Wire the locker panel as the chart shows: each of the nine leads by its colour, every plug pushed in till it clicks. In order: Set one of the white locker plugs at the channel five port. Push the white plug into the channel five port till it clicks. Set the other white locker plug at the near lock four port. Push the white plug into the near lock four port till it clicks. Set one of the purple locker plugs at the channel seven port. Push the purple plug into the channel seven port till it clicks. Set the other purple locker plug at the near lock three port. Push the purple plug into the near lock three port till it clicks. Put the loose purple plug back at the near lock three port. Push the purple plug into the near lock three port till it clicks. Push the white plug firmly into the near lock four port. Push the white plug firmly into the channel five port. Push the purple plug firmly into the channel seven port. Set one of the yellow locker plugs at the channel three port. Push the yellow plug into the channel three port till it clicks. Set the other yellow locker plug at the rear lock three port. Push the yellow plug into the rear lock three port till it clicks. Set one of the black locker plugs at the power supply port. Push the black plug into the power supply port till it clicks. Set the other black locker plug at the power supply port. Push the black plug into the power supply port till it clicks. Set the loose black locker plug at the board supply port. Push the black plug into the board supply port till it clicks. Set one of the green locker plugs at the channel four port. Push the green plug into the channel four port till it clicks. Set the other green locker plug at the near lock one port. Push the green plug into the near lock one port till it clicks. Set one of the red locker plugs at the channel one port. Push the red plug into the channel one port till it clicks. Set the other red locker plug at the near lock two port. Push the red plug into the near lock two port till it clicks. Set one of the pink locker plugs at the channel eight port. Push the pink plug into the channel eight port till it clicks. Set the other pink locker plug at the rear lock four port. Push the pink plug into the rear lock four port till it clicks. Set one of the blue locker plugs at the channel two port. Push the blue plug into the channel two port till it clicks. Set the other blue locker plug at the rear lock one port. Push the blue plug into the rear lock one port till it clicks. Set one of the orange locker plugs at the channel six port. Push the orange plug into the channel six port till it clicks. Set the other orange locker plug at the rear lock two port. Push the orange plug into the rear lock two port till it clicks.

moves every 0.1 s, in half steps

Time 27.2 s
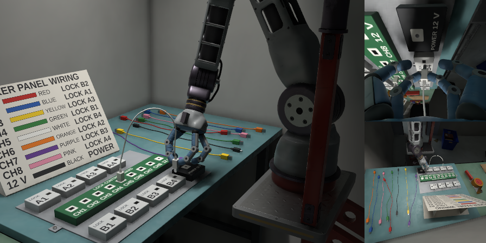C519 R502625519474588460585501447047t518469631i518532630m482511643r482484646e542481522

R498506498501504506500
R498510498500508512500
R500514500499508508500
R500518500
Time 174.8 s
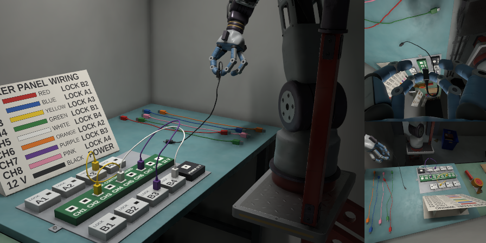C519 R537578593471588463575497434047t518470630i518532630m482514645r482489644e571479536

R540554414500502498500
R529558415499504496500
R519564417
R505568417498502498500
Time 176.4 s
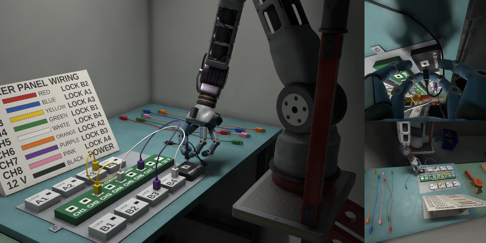C519 R509627535473589463571492430047t518470630i518532630m482514645r482489644e548482532

hold
hold
hold
Rm500492500r500511497
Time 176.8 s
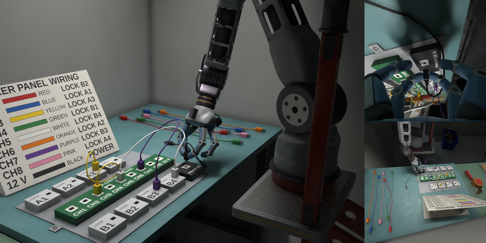C519 R509627535472589463571493429047t518470630i518532630m482514645r482489644e547482532

Rm500487494r500513494
Rm500486494
Rm500485492r500511494
Rm500486493
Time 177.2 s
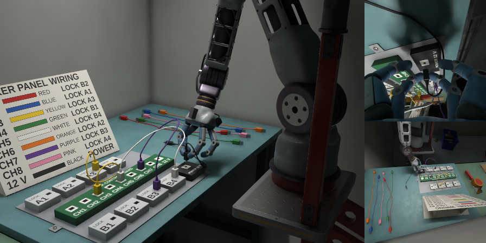C519 R509627535472589463571493429046t518470630i518532630m482514645r482490644e547482532

Rm500487494r500512494
hold
hold
hold
R498506500498500500500
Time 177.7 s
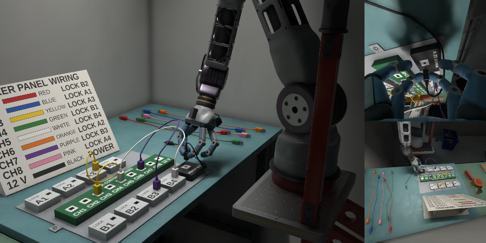C519 R509627535472589463571493429047t518469630i518532630m482513645r482490644e547482532

R498512500496500501500
R500514500
R500512500
R500512500
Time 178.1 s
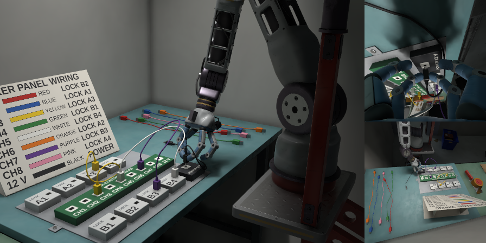C519 R509629535472588461571492430047t518469630i518532630m482513645r482490644e545485535

R500514498
R500514498
R498512498
R498508498
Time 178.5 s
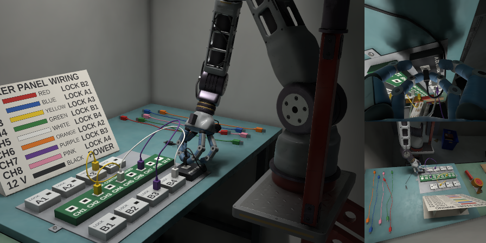C519 R509631535472588461571492430047t518469630i518532630m482514644r482490643e544486536

hold
R500506498
hold
Rm500507500r500493499
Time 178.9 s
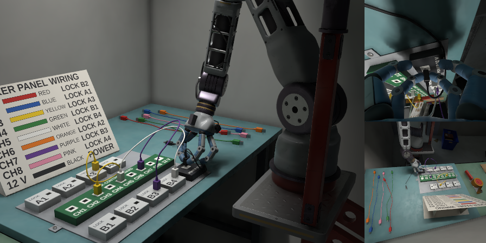C519 R509632535471588461571492430047t518469630i518532630m482514644r482491643e544486537

Rm500506499r500494499
Rr500494499
Rm500506500r500492500
Rm500502502r500493503
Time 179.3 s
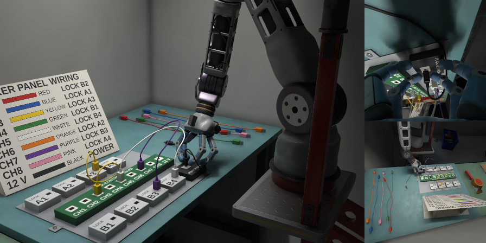C519 R509632535472588461571492430047t518469630i518532630m482520644r482484642e543487537

Rm500500502r500497503
Rm500498502r500501502
Rr500501502
Rm500499501r500500502
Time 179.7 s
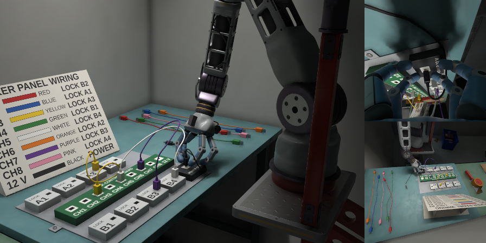C519 R509632535472588462571492430047t518469630i518532630m482520646r482481645e543487537

hold
hold
R502474498505500507500
R502452498510500511500
R502462500507500509500
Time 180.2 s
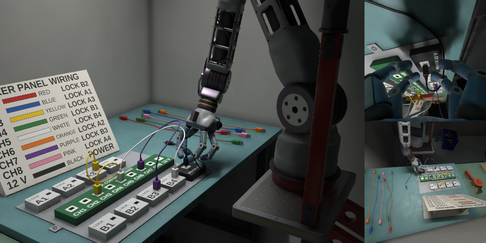C519 R509627535468588465571498429046t518470630i518532630m482520646r482480646e548482532

R500488500
R500498500500500500500
hold
hold
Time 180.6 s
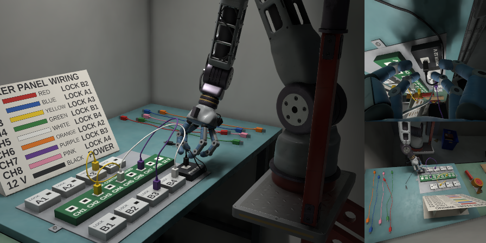C519 R509625535467588466571499429046t518470630i518532630m482520646r482480646e549481530

Rm500492501r500507501
hold
Rm500492500r500508500
Rm500491498r500510498
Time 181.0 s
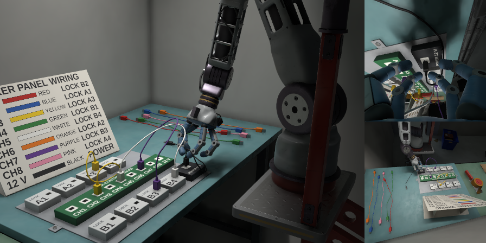C519 R509625535467588466571499429046t518470630i518532630m482512647r482487647e549481530

hold
hold
Rm500495498r500505499
Rm500492497r500507498
Rm500489496r500509497
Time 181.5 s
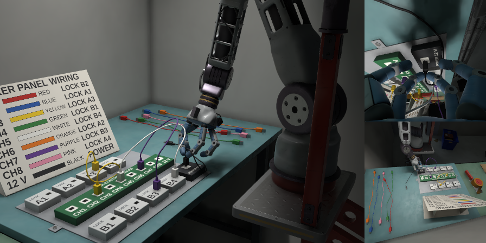C519 R509625535467588466571499429046t518470630i518532630m482509646r482492646e549481530

Rm500488496r500511496
Rm500488495r500512495
Rm500487494r500513494
R500502500
R500510498
R498518498
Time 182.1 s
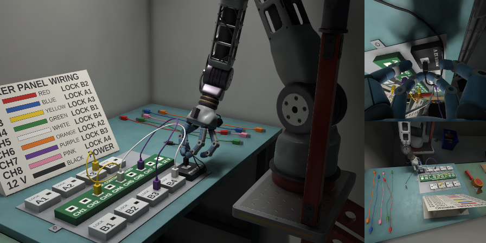C519 R509626534467588465571499429046t518470630i518532630m482509646r482492646e549482531

R498522498
R498524498m500495499r500503499
R498518498m500493498r500505499
Rm500491498r500507499
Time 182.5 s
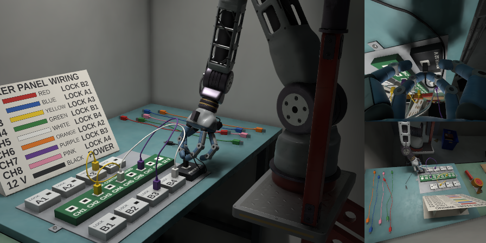C519 R509628534466587465571499429047t518469630i518532630m482509646r482491646e547483533

R500504500r500509499
R502498502
Rr500510498
R500502500
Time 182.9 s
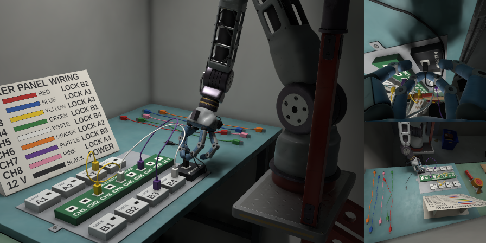C519 R509627535466588465571499429046t518470630i518532630m482509647r482492647e548483532

hold
hold
Rm500508500r500493500
Rm500506499r500494499
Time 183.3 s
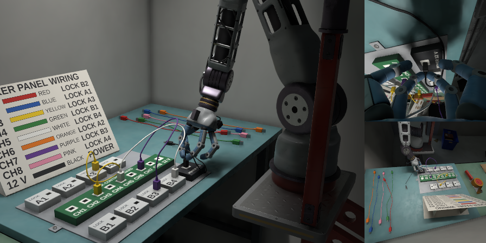C519 R509627535467588465571499429046t518470630i518532630m482511647r482490647e548483532

Rm500506499r500494499
Rm500508500r500493499
Rm500505500r500493500
hold
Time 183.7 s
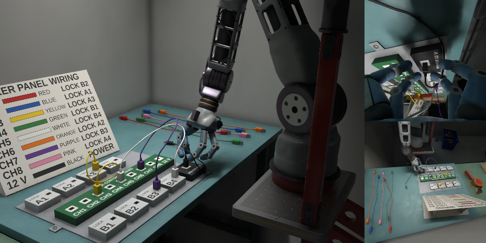C519 R509628534467588466571499429046t518470630i518532630m482519647r482482647e547483532

Rm500501500
Rr500499500
hold
hold
R513488520502508502500
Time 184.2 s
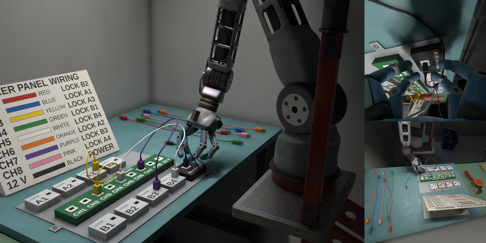C519 R509628535467588466570499429046t518470630i518532630m482519646r482480647e547483532

R528474545506516503500
R540458569511524507500
R540448587516530510500
R532446588507544509500
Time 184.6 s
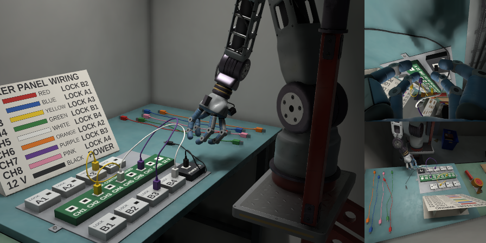C519 R517618551456588481554509417046t518470630i518532630m482519646r482480647e560477528

R519454576493560507500
R504468558475574510500
R492480542463582511500
R482492533453582511500
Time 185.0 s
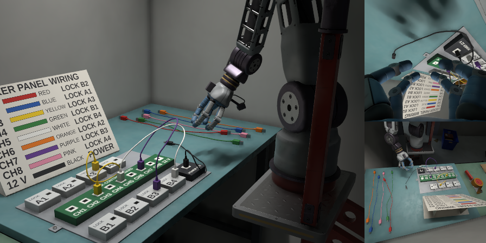C519 R516611563443582492501491400046t518470630i518532630m482519646r482480647e566476527

R479494525449580513500
R477498523445578514500
R476500519443576514500
R474502520441574514500
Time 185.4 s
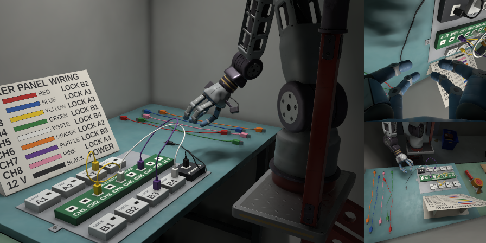C519 R511611568432573496451451428046t518470630i518532630m482519646r482480647e566478533

R476500517440574516500
R476502519438572517500
R478502519436572519500
R479502521436570519500
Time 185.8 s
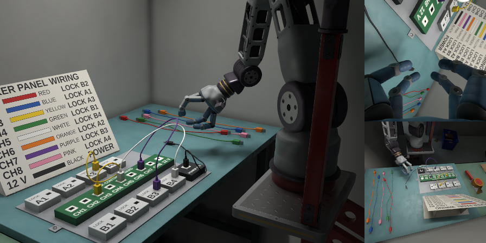C519 R506611573423564504436423491046t518470630i518532630m482519646r482480647e564482539

R481502521436568521500
R481502523434568521500
R483504525435568523500
R486508528435566525500
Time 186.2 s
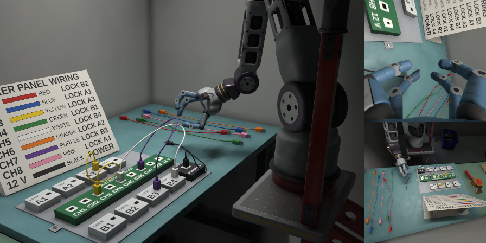C519 R502611578418556513457425550046t518470630i518532630m482519646r482480647e562485544

R490512530433564525500
R492516529433564527500
R494524529433564527500
R498534527433564529500
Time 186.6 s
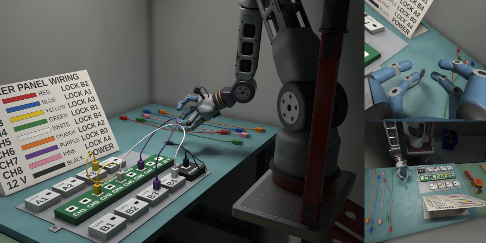C519 R500616585418550528511465593046t518470630i518532630m482519646r482480647e558491551

R501542524435560527500
R502548516450546519500
R503546508467528513500
R502528502483514506500
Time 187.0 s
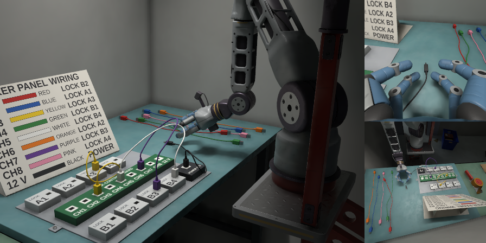C519 R501625589421550536541499591046t518470630i518532630m482519646r482480647e553499559

R500510502
hold
hold
R491508505502498500500
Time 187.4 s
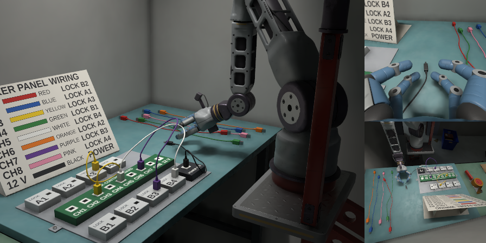C519 R501626589421550536542500591046t518470630i518532630m482519646r482480647e553500560

R479518511502496498500
R468528517500494498500
R462534519
R468536517500498500500
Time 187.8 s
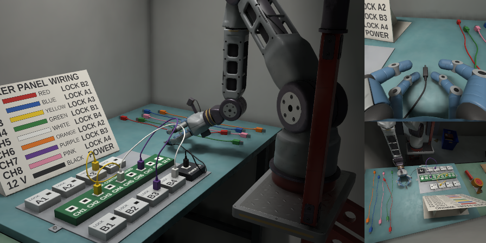C519 R494632592420550534539500592046t518470630i518532630m482519646r482480647e548505563

R479528509
R490514503
hold
R500502500
Rr500499501
Rm500493501
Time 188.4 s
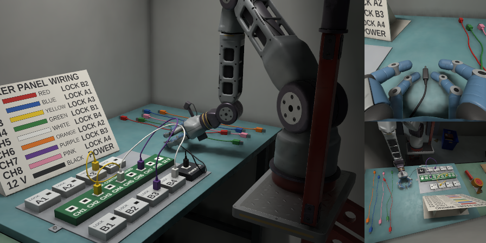C519 R492635593420550533539500592047t518469630i518532630m482519647r482481646e545509565

Rm500486495r500499500
Rr500503500
Rm500486494r500514495
Rm500487493
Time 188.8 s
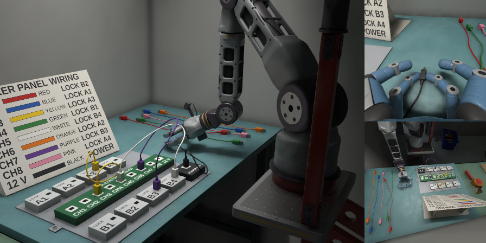C519 R492635593420550533539500592046t518470630i518532630m482507643r482482646e545509565

Rm500487493
hold
Rm500489494
Rm500489495
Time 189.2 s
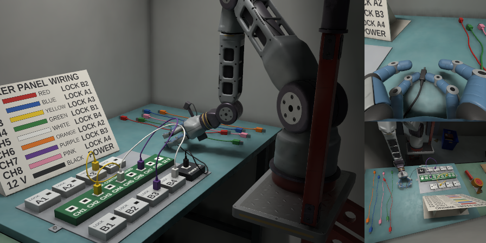C519 R492635593420550533539500592047t518469630i518532630m482506642r482482646e545509565

hold
hold
R502476498504500501500
R499450496506500499500
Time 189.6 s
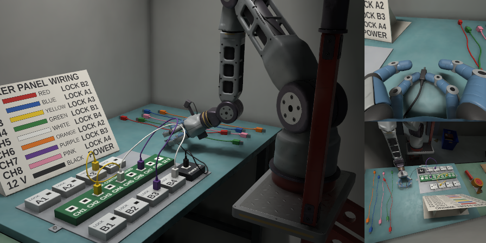C519 R492632593420549534539498592047t518469630i518532630m482506642r482482646e545508564

R496420488506508485500
R491408481502518469500
R492408471495526462500
R491424465489530463500
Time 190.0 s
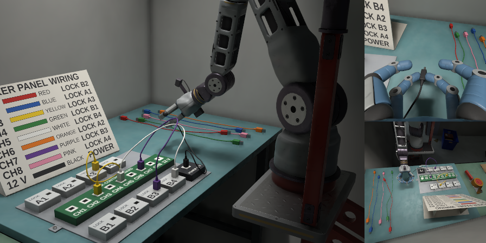C519 R491614589438565544550490586047t518470630i518532630m482506642r482482646e547486539

R490438459483524466500
R488450455477516467500
R485460452477506463500
R483470450478498459500
